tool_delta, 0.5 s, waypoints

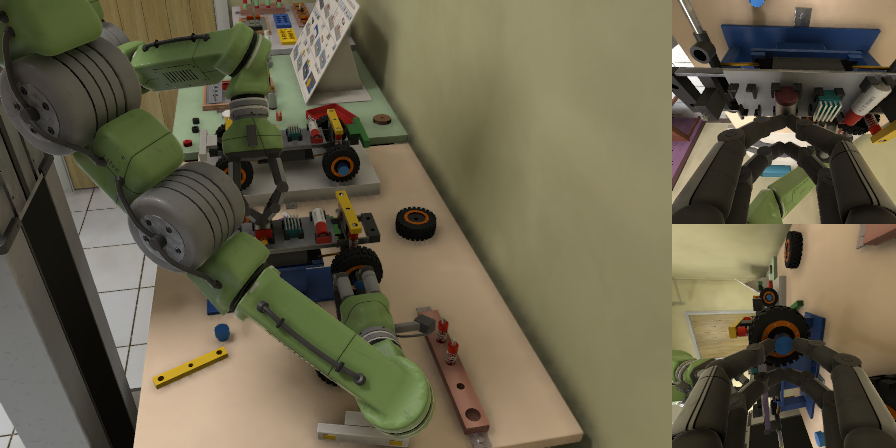R 21 577 641, -18 21 96, 6 98 -20, 16, tips 18 -16 146, 18 17 147, -18 6 143, -18 -6 143. L -119 497 719, 11 82 -56, 98 -1 17, 0, tips 18 8 147, 18 -4 144, -18 -5 147, -18 7 147. Base. Camera 670, 0 58 81, 100 0 0

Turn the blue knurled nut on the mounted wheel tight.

R501501501500500510485t500514495i500479490m500491496r500509496 L507500508501500500500t500494497i500507499m500510495r500490495 B500500500
